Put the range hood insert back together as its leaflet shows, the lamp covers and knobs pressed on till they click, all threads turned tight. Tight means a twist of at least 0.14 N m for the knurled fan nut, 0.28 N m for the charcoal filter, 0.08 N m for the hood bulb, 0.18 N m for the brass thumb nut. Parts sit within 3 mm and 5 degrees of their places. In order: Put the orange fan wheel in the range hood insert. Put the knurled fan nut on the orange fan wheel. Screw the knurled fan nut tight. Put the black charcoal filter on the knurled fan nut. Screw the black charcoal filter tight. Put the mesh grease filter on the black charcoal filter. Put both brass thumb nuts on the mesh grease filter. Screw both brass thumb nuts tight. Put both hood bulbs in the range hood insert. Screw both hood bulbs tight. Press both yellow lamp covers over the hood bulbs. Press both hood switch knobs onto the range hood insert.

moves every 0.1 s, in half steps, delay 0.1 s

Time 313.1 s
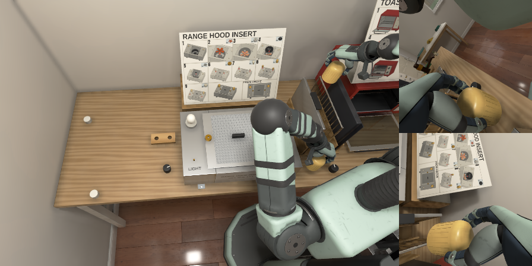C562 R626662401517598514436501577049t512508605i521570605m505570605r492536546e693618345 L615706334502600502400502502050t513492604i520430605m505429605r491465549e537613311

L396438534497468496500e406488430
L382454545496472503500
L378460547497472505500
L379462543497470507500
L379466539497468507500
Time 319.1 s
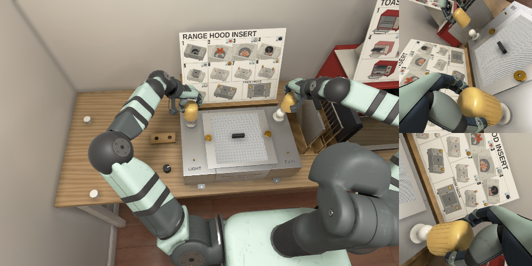C562 R587684382521597507467501594049t511508604i520570605m506570605r492536546e635616310 L495685375500600500413499452050t514492604i520430605m505430605r491463547e455620298

R496522503
hold
R501498496t502516499
hold
hold
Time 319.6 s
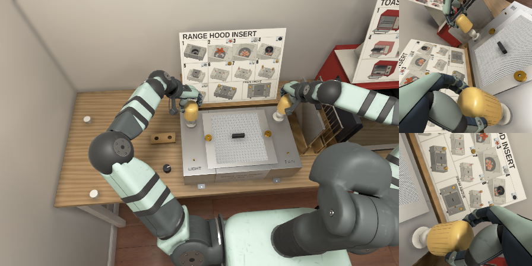C562 R587686382521597507467500594049t511508605i520570605m506570605r492536546e634617312 L496685375500600500413499452050t514492604i520430605m505430605r491463547e455620298

hold
R498516498500500502500e504514514 L500516498504498499500
R496534499501500504500 L500532498506498501500t500484499
R496546499 L500544498
R498550498 L500548498
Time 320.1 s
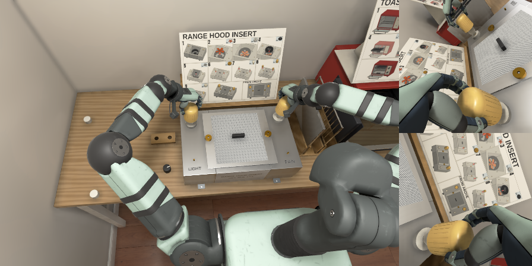C562 R586692383520598507466500594049t512508605i520570605m506570605r492536546e635620315 L495691376499600502413500451050t514492605i520430605m505430605r491463547e454621299

R500546498t502516499m499493499 L500544498
R502538498502500500500 L501536496
R501528496 L501526496
R501520496 L501518496
L502508498t499483498
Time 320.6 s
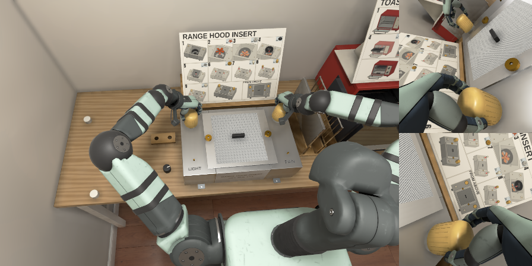C562 R586702383520598508467499594049t512508605i520570605m505570605r492536546e635624318 L495700376499600502413500451050t514492605i520430605m505430605r491463547e453625301

hold
L500500500
hold
hold
R502504498t503515498
R502504500
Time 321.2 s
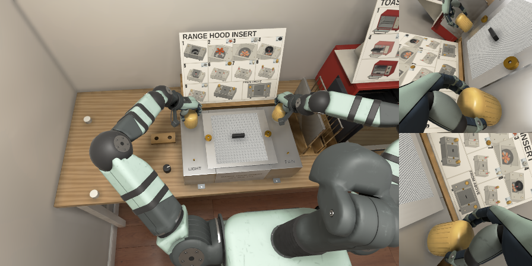C562 R586702383520598508467499594049t512508605i520570605m505570605r492536546e635624318 L495701376499600502413500451049t512492605i520430605m505430605r491463547e453625302

hold
R500502498
R499502496
R499502494
R501502494 Lt502484498
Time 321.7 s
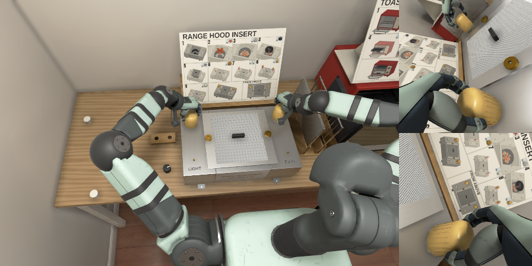C562 R586702383520598508467499594049t512508604i520570605m505570605r492536546e634624318 L495701376499600502413500451049t512492605i520430605m505430605r491463547e453625302

R503504493
R505504493
hold
R506504497
hold
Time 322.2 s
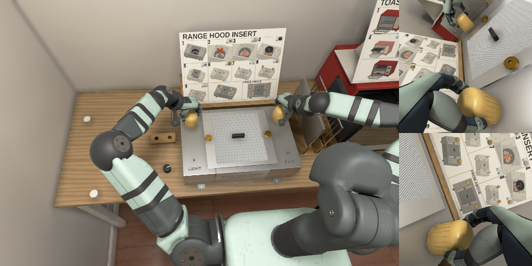C562 R586702382520598508466499594049t514508604i520570605m505570605r492536546e635624318 L495701376499600502413500451050t513492605i520430605m505430605r491463547e453625302

R504498499
R502496500
R500498502
hold
R498498500
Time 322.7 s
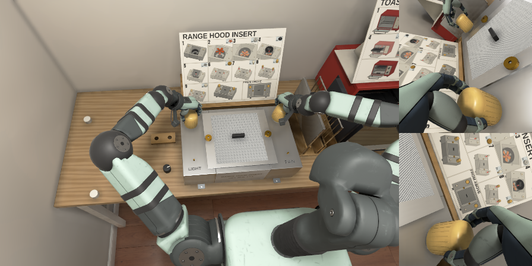C562 R586702383520598508467499594049t514508604i520570605m505570605r492536546e635624318 L495700376499600502413500451050t513492605i520430605m505430605r491463547e453625301

R498498498t500515499
R496498499
hold
R500500498
R501500496
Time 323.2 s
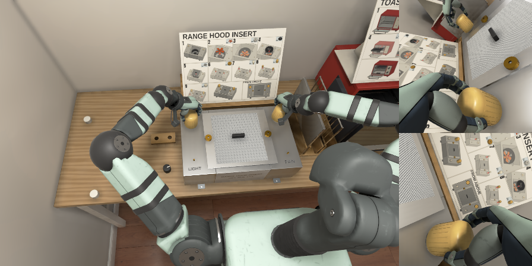C562 R586702383520598508467499594050t513507604i520570605m505569605r492536546e634624318 L495701376499600502413500451050t513492605i520430605m505430605r491463547e453625302

hold
hold
hold
R502506498t501524496i500489499m500490498r500500501 L502506498t500476496i499511500m499512498
R500514498t501529494i499486498m500487497 L502514498t501470494i499514499m499514497
R500518498t501531493i499485498m500486496 L502516498t501469493i499515498m500515496
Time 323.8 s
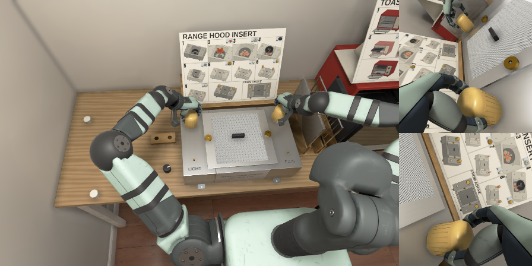C562 R586703383520598508467499594049t513508604i520570605m505569605r492536547e635624319 L495702376499600502413500451049t513491605i520430605m505430605r491463547e453626302

R500514500i499484498m500485496 L500512498m500516496
R500512500 L499516496
R500518500 L500520498
R500522500t504531494r500500499 L500524498
R502524500 L498528498
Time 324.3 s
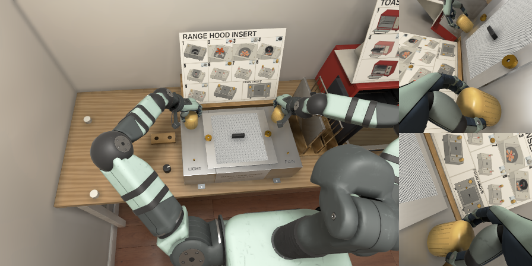C562 R586705383520598509467498594048t510508604i520569605m505569605r492536547e634625320 L496703376499600504413501451048t512492604i520431605m505430605r491463547e453626303

R502524500t506531494 L498528498
hold
hold
R502516500 L498518498
R502512500 L498512498
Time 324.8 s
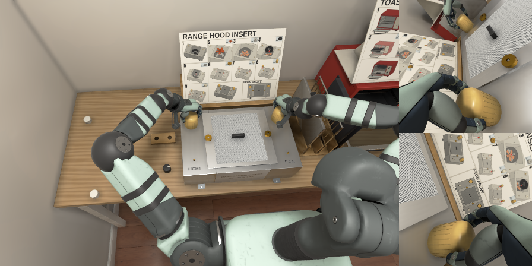C562 R586705382520598509467498594048t509508604i520569605m505569605r492536546e634625320 L496703376499600504413501451048t512492604i520431605m505431605r491463547e454627303

R502506500 L498508498
R502502500 L498502498
R502496500t504531494i498485498 L498496498
R500492498e504504499 L497492496
hold
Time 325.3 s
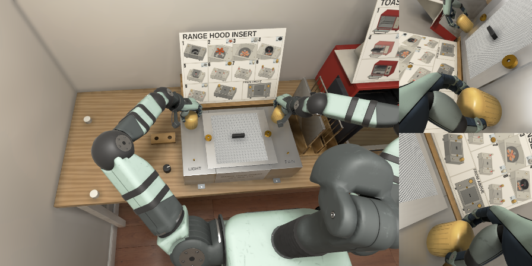C562 R586705383520598508466500594048t511508604i520569605m505568605r492536546e634625319 L496703376499600502413500451048t513492604i521431605m505430605r491463547e454626302

hold
hold
R500496498 L500496498
R500498498t502524496i499489499m500489498 L500498498t501477496i498511499m500512498
Rt500508500i500496500m500496500 Lt500492500i499504500m500504500
Rt500499500i500501500m500501500 Lt500501500i500499500m500499500
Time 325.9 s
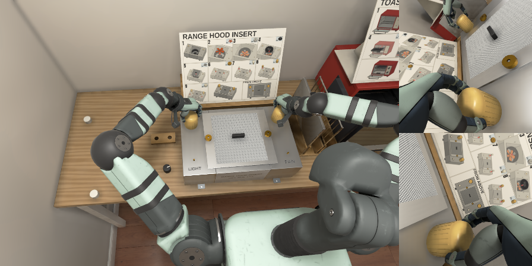C562 R586705383520598508466499594051t511506604i521569606m505569605r492536546e635626319 L496702376499600502413500451051t513493605i520429605m505429606r491463547e453626302

hold
Ri500501500
Rt501500500i500501500m500501500 Lt500501500i500499500m500499500
Rt500498500i500503500m500503500 Lt500503500i500497500m500498500
Rt501494500i500506500m500507500r500499502 Lt500507500i500493500m500493500r500501502
Rt501492500i499509500m500509500r500498505 Lt500508500i500491500m500491500r500502505
Ri499509500m500509500r500498506 Lt500508500i499492500m500491500r500502505
Rt501497500r500498505 Lt500504500i499497500m500496500r500501505
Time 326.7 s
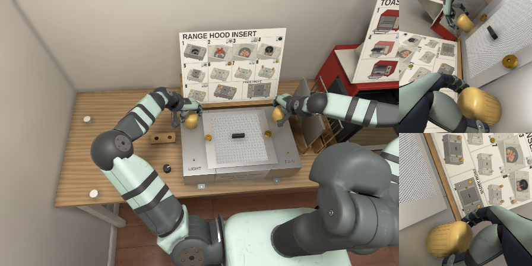C562 R586705383520598508467499594067t511498604i520578606m505578605r492535550e635625319 L495702376499600502413500451068t513501605i521420605m505420605r492465550e453626302

Rr500499504 Lr500501504
Rr500500503 Lm500501500
hold
hold
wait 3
R502480498 L500472498
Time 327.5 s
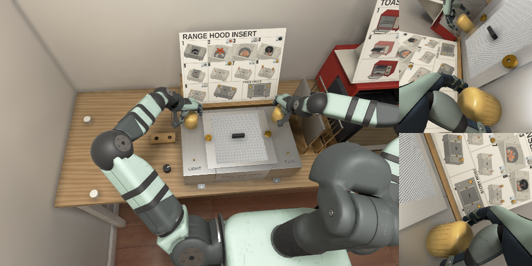C562 R586705383520598508467499594073t512497604i520582606m505582605r492534555e635626319 L495702376499600502413500451072t513503605i520419605m505418605r492466555e453626302

R502456498t500502500i500499500m500498500 L501446496500498500500t500499500i500502500m500501500
R501432496t500506500i500496500m500495500 L511432482500486498500t500495500i500505500m500505500
R501420494t500509500i500492500m500491500 L524434462500470498500t500492500i500508500m500508500
R501422496t500511500i500490500m500490500 L541452439498452498500t500490500i500510500m500510500e489466445
R499432496t500505500i500490500m500495500 L553476423498440498500t500490500i500505500m500506500
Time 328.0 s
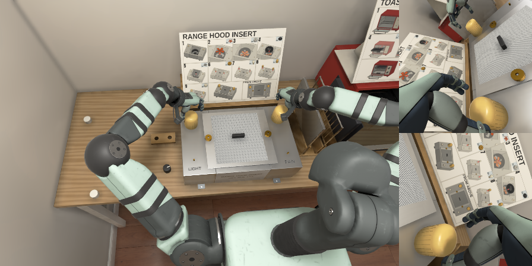C562 R586691383520598508466499594059t512504604i520576606m505575605r492534555e635619313 L499689371500600502421501438060t513497605i520425605m505424605r492466555e452618292

R500448498t500505500i500496500m500495500 L555494423498442500500t500496500i500505500m500505500
R502464500t500504500i500497500m500496500 L548500430498450500500t500497500i500503500m500504500
R502482500t500507500 L538502445498464500500t500498500m500502500
R502494500t500501500i500499500m500499500 L526500461498478498500t500488499i500506500m500506499r500500499
Rt500503500i500498500m500497500 L513500478498490500500t500499500i500501500m500501500r500500501
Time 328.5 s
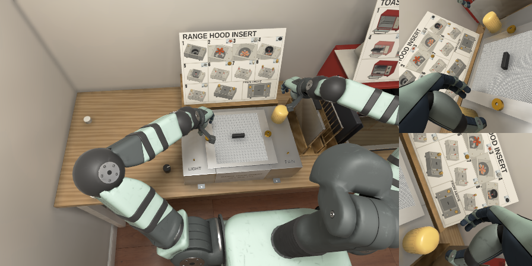C562 R586681383520598508466499594043t512512604i520568606m505568605r492534555e634615310 L510688353500600501454500411046t513490605i520432605m505431606r492466555e456610284

Rt500499500i500499500m500499500 Lt500501500
Rt500499500 L501500496500500500500r500500501
Rm500501500
hold
L500498498
hold
B501500502
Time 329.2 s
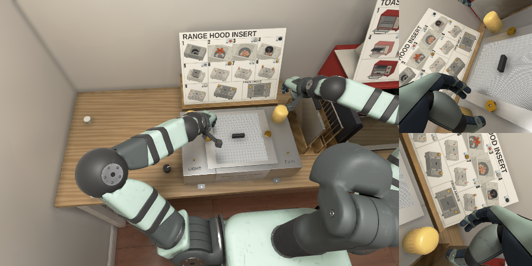C562 R586681383520598508467499594043t512511604i520567606m505567605r492534555e634616310 L511688352500600500457500410044t513489605i520433605m505433605r492466556e457609283

B503502509
B505504518
B508507528
B512509537
B515512546
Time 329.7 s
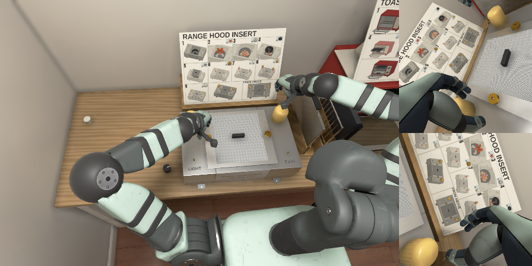C562 R576681387519598509461499592044t512511604i520567606m505567605r492534555e626616320 L503688351499600500462500407044t513489605i520433605m505433605r492466556e451609279

B516514554
L498500498 B518516561
R497496494500500500500 B520517567
R499496494 B522518573
B523519577
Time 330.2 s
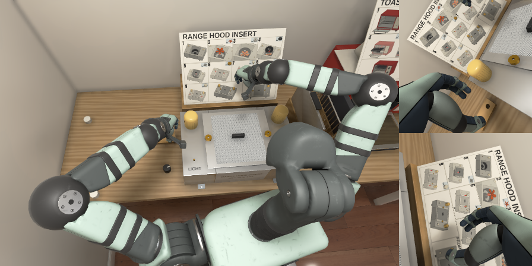C562 R535681397517598513442499581044t512511604i520567606m505567605r492534555e597616343 L472688347500600500483500401044t513489605i520433605m505433605r492466556e437609264

B524521581
B525522583
B525522584
B524522584
B524521582
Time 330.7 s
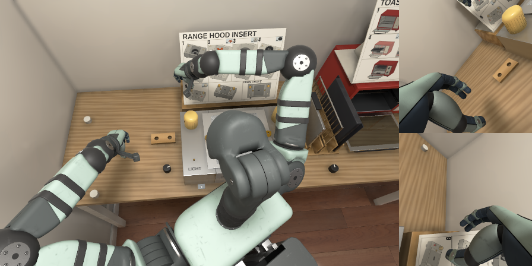C562 R477681397512598517420499560044t512511604i520567606m505567605r492534555e552615363 L432688330500600500513500401044t513489605i520433605m505433605r492466556e423609239

B523520579
B522519575
B521518571
B520516564
B518515558
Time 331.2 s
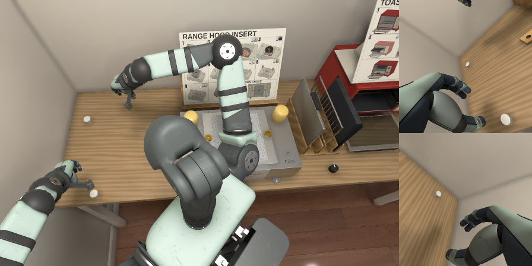C562 R426681380507598520407499536044t512511604i520567606m505567605r492534555e509615369 L401688303500600500540500408044t513489605i520433605m505433605r492466556e417609215

B515513551
B513511543
B510508533
B507505524
B504503514
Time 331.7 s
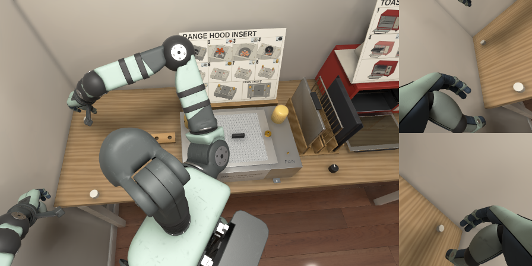C562 R399681364504598521402499521044t512511604i520567606m505567605r492534555e486615367 L387688284500600500554500416044t513489605i520433605m505433605r492466556e417609202

hold
hold
hold
hold
hold
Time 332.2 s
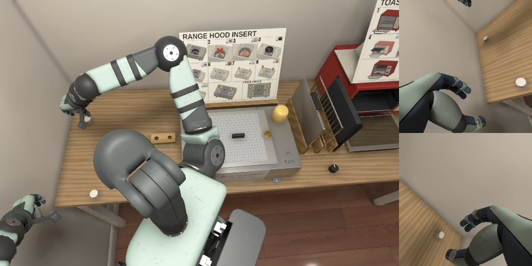C562 R398680363503598521402499519044t512511604i520567606m505567605r492534555e484616367 L386688283500600500556500417044t513489605i520433605m505433605r492466556e417609201

R488518514498502500500 L508518513
R477538532496504501500 L517540532
R462562555492508503500 L526564553
R450580569490512504500 L531580568500498500500
R445592577488516504500 L536594575
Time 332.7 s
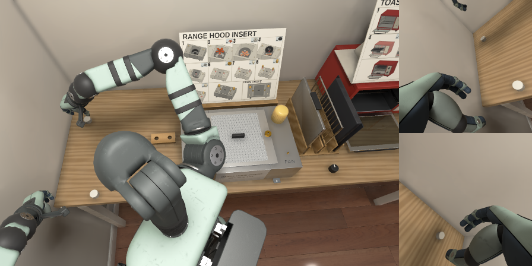C562 R391690371503598517403499524044t512511604i520567606m505567605r492534555e477623371 L390698290500600500556500417044t513489605i520433605m505433605r492466556e411610216

R445592575487516506500 L538598573500498500500
R445592573487516506500 L534594561
R448594571486516504500 L530586548502498502500
R453592562488514504500 L519570529
R459588551490512504500 L510552513
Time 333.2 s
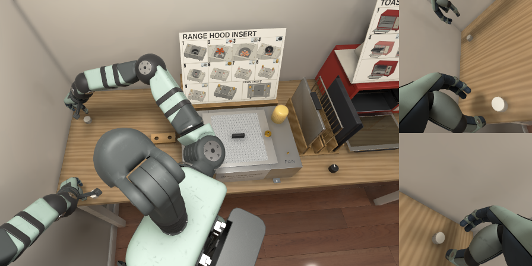C562 R376715390502600504407500537044t512511604i520567606m505567605r492534555e463642373 L398722307500600500557500418044t513489605i520433605m505433605r492466556e405621244

R473572535494508503500 L504528501
R486552516496506503500
R497526505
hold
hold
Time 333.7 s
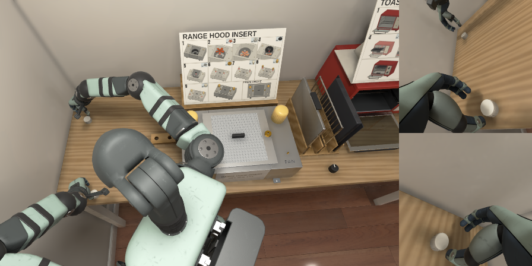C562 R371730397500600500409500542044t512511604i520567606m505567605r492534555e457653372 L398728309500600500557500418044t513489605i520433605m505433605r492466556e403624247

hold
hold
hold
R501496496
hold
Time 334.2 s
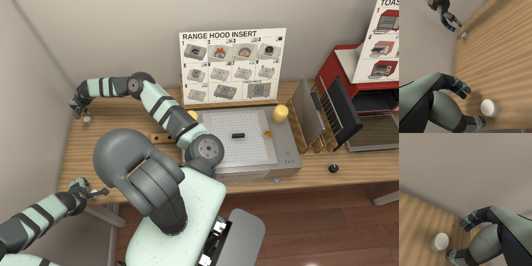C562 R371730397500600500409500542044t512511604i520567606m505567605r492534555e457653372 L398728309500600500557500418044t513489605i520433605m505433605r492466556e403624246

R499496496
L500498498
hold
hold
R502520498 L500522500
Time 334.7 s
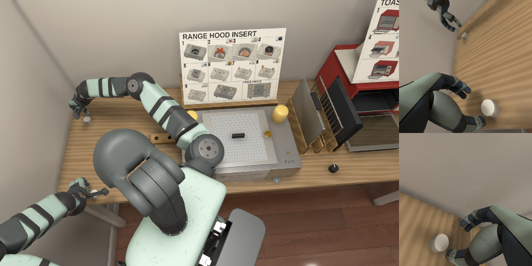C562 R370730397500600500409500542044t512511604i520567606m505567605r492534555e457653371 L398728309500600500557500418044t513489605i520433605m505433605r492466556e403624246

R502542498 L498544502
R500554498 L498552502
R500548498t500502500i500498500m500498500 L498546502t500498500i500502500m500502500e478544514
R502540498t500505500i500495500m500495500e491538495 L502542498t500494500i500505500m500505500
R504532497i500495500m500495500e493538497 L501534496m500505500
